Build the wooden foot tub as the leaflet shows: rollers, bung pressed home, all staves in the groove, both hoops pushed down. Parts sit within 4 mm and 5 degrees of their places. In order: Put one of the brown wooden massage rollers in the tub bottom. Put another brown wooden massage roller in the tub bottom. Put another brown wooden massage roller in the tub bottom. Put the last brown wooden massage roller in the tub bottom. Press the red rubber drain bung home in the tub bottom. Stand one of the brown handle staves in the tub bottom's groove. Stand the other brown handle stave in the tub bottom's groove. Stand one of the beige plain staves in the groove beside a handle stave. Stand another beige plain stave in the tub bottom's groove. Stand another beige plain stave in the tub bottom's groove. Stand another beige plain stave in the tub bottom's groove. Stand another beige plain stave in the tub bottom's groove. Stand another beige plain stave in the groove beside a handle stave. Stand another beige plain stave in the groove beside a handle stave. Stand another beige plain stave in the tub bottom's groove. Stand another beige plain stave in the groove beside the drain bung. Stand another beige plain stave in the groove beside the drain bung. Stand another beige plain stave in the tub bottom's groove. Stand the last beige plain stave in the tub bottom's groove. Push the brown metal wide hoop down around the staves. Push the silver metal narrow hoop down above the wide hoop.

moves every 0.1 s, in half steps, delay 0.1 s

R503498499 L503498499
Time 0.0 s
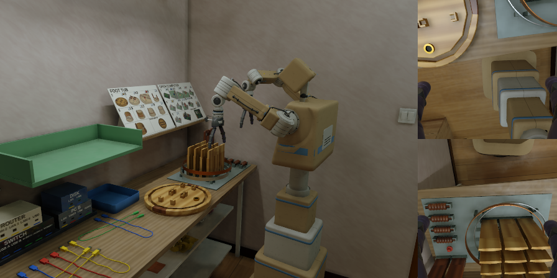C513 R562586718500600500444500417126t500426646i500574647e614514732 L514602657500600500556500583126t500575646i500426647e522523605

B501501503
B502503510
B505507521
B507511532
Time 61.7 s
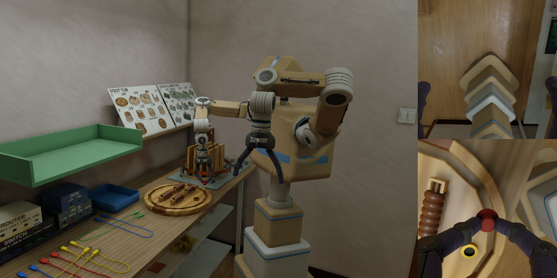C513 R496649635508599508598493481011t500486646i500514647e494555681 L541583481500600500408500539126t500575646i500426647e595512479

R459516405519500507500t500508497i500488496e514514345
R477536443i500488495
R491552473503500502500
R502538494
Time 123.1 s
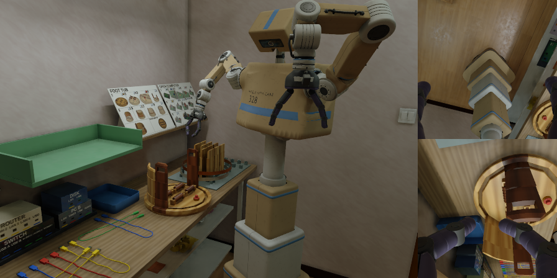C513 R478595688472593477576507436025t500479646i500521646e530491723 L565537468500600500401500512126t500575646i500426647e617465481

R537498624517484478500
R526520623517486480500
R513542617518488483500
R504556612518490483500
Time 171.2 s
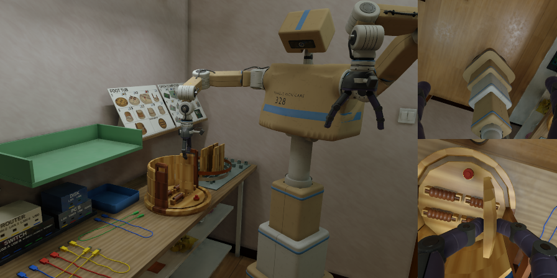C513 R472607602500600498485498401007t500491645i500514646e492515646 L604537465500600500400500505126t500575646i500426647e656465482

R459550457499480502500
R468554475
R483536494
R496514502
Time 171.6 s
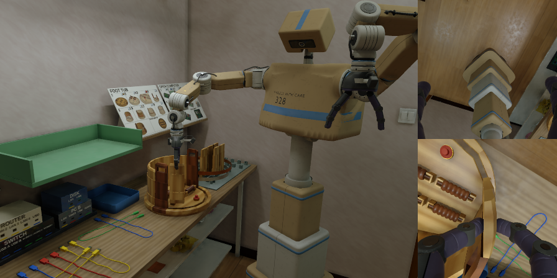C513 R464617593501600498499498400007t500491645i500514646e494521632 L605537465500600500400500505126t500575646i500426647e657465482

hold
Rt500528482i500455467
hold
R502498504
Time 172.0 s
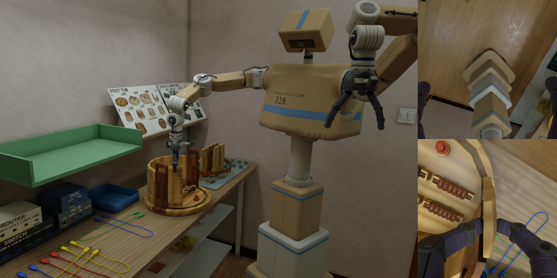C513 R464618593500600497498497400007t500491645i500514646e494522633 L605537465500600500400500505126t500575646i500426647e657465482

R501502506
R496510509498502499500
R496514509
R498516506
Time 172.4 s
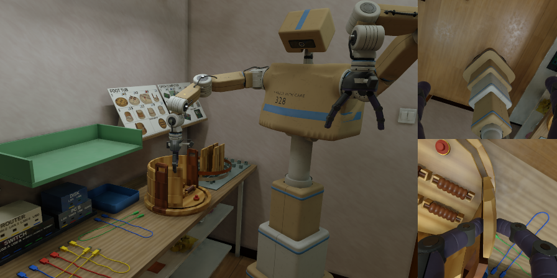C513 R463619594500600497497497400007t500491645i500514646e494523632 L605537465500600500400500505126t500575646i500426647e657465482

R501518503
R503522502
R502522504
R501516503
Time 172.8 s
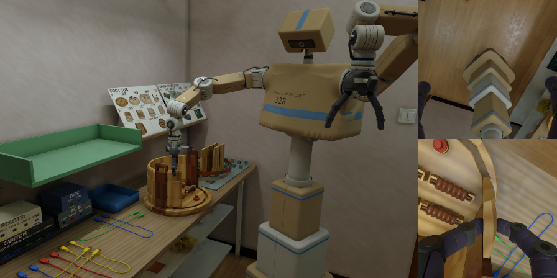C513 R462624594500600497497497400007t500491645i500514646e495527631 L605537465500600500400500505126t500575646i500426647e657465482

R501508503
hold
hold
hold
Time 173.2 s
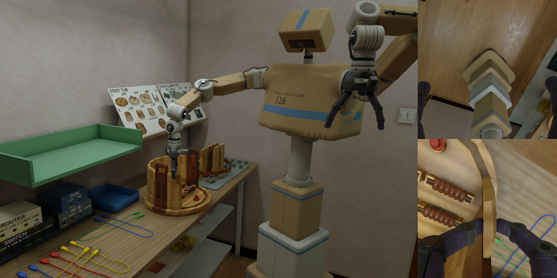C513 R462626594500600497497497400007t500491645i500514646e496528630 L605537465500600500400500505126t500575646i500426647e657465482

hold
hold
R504496505
hold
R504496505
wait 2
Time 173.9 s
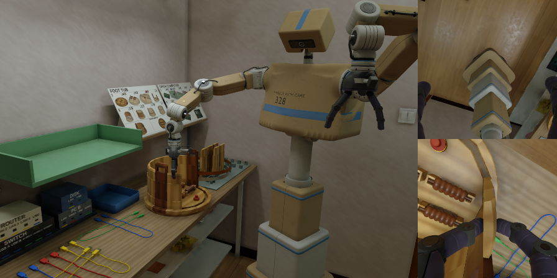C513 R462626595500600497497497400007t500491645i500514646e496528630 L605537465500600500400500505126t500575646i500426647e657465482

R503498502t500522488i500463478
Rt500508497i500486495
Rt500499500i500501500
R504492505t500497500i500503500
R504464505t500496500i500504500
R503436509500504500500t500490500i500506500
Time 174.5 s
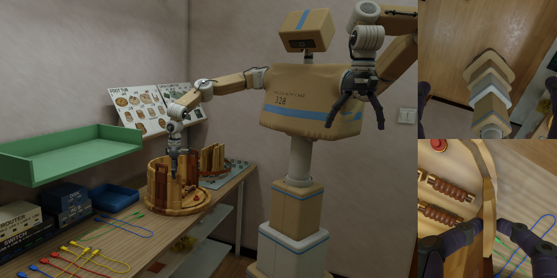C513 R462625595500600497497497400013t500487646i500517647e495526632 L605537465500600500400500505126t500575646i500426647e657465482

R511436531500512500500t500492500
R520450558501522498500i500502500
R528462589503536499500
R534464614503550499500
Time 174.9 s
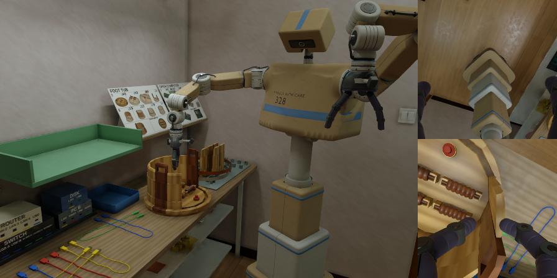C513 R464615600499600497489497401026t500479646i500522647e492520642 L605537465500600500400500505126t500575646i500426647e657465482

R536466630503558499500
R537470631501560498500
R539476632501564498500e535486620
R540482630502566497500e541488607
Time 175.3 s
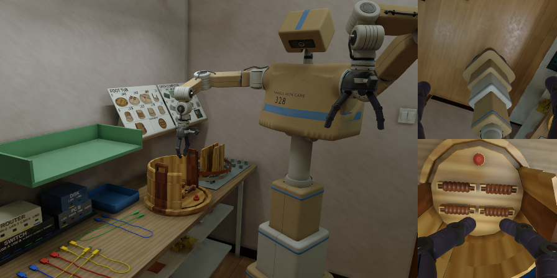C513 R471607628498600498447497415026t500479646i500521647e497516676 L605537465500600500400500505126t500575646i500426647e656465482

R542486631502570497500e553494603
R541490633502572497500
R538496629501572498500
R540500630501574498500
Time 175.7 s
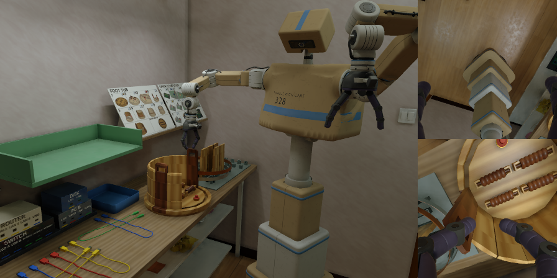C513 R479605655499600500413499451026t500479646i500521647e511515698 L605536465500600500400500505126t500575646i500426647e656465482

R542502631501572498500
R542506631501570498500
R540512630501568498500e579500551
R539518627500566500500e576502544
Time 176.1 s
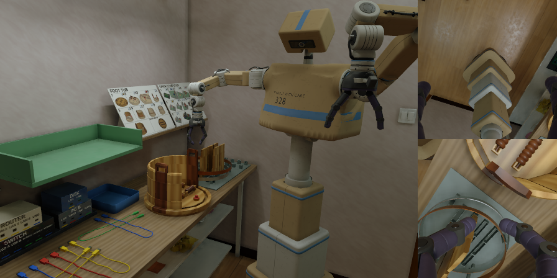C513 R487606679500600500400500495026t500479646i500521647e524515709 L604537465500600500400500505126t500575646i500426647e656465482

R538522622500562500500e568502532
R535526613500554500500e553504522
R526536581501540503500
R517544547501522503500
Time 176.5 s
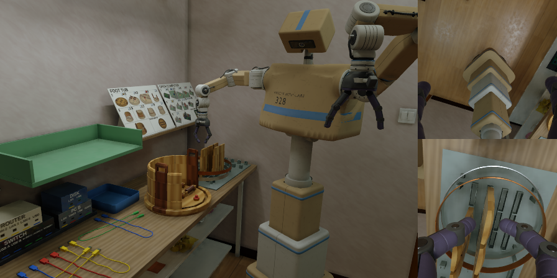C513 R495612707501600500410501543026t500479646i500521647e540516717 L604536465500600500400500505126t500575646i500426647e656465482

R509530523502510501500
hold
hold
hold
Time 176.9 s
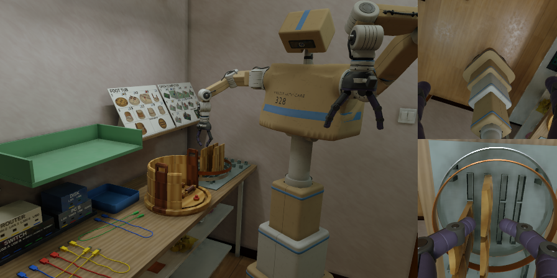C513 R496618712500600500413500549026t500479646i500521647e540516717 L604537465500600500400500505126t500575646i500426647e656465482

hold
hold
R502498497
R502498494
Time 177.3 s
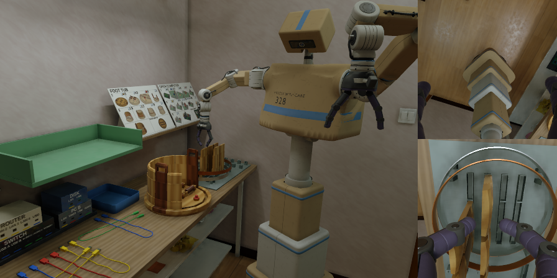C513 R496618712500600500413500549026t500479646i500521647e540516717 L604537465500600500400500505126t500575646i500426647e656465482

hold
hold
hold
R504506500
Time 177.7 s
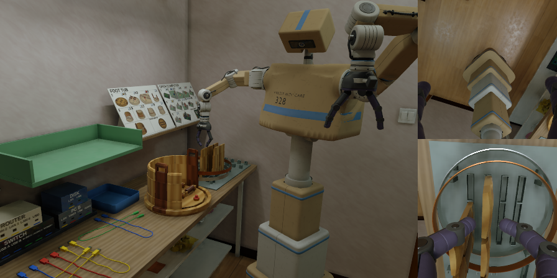C513 R496618711500600500413500549026t500479646i500521647e540516717 L604537465500600500400500505126t500575646i500426647e656465482

R505516503500502500500
R503526502
R504532500
R503532499
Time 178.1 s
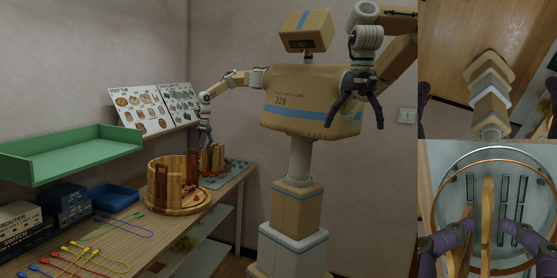C513 R496624711500600500413500550026t500479646i500521647e537518716 L604537465500600500400500505126t500575646i500426647e656465482

R503524499
R503510499
hold
hold
